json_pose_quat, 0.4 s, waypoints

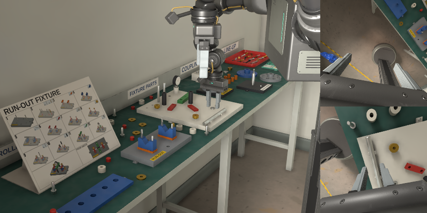R 296 -344 71, 0 0 -100, 84 -54 0, 32. L 400 330 442, 0 0 -100, 0 -100 0, 110. Base. Camera 486 1482 781, 2 -93 -37, -100 -2 0
{"right": {"position": [0.296, -0.344, 0.071], "rotation": [0.000, 0.879, 0.478, 0.000], "gripper": 0.032}, "left": {"position": [0.400, 0.330, 0.442], "rotation": [0.000, -1.000, 0.000, 0.000], "gripper": 0.110}, "base": [0.000, 0.000, 0.000]}

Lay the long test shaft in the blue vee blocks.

{"right": {"position": [0.285, -0.363, 0.047], "rotation": [0.000, 0.879, 0.477, 0.000]}}
